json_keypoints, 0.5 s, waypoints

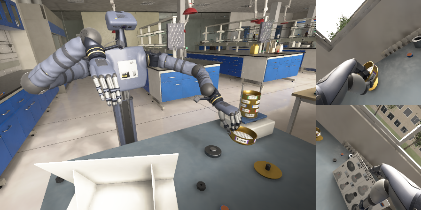R 556 -234 402, 0 0 -100, 100 0 0, 96, tips 15 -12 123, 21 106 124, 4 106 125, -13 107 122, -28 104 102. L 727 230 181, 33 0 -94, -94 1 -33, 0, tips 16 -38 123, 20 -54 125, 4 -50 124, -13 -50 122, -28 -56 110. Base. Camera 1094 -362 574, -80 47 -38, 52 85 -5
{"right": {"points": [556.7, -234.1, 521.9, 498.5, -234.1, 402.0, 614.5, -234.0, 401.8], "thumb": [14.9, -12.0, 123.1], "index": [21.1, 105.6, 124.2], "middle": [3.9, 106.3, 125.3], "ring": [-12.6, 106.7, 121.6], "little": [-28.2, 104.3, 102.2]}, "left": {"points": [687.4, 229.6, 294.7, 717.4, 230.0, 178.1, 736.3, 229.9, 184.7], "thumb": [16.2, -37.7, 123.4], "index": [20.1, -54.0, 125.0], "middle": [3.9, -49.7, 123.8], "ring": [-12.9, -50.3, 121.5], "little": [-27.8, -55.8, 109.6]}, "base": [0.0, 0.0, 0.000]}

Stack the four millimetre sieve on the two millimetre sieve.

{"right": {"points": [556.1, -234.0, 522.4, 498.0, -234.0, 402.5, 614.0, -233.9, 402.4]}, "left": {"points": [663.0, 331.1, 370.5, 693.0, 331.4, 253.9, 711.9, 331.3, 260.4], "thumb": [14.2, -50.7, 118.5], "index": [19.9, -44.3, 121.2], "middle": [4.1, -48.7, 122.6], "ring": [-12.2, -47.0, 119.9], "little": [-28.2, -54.8, 109.0]}}
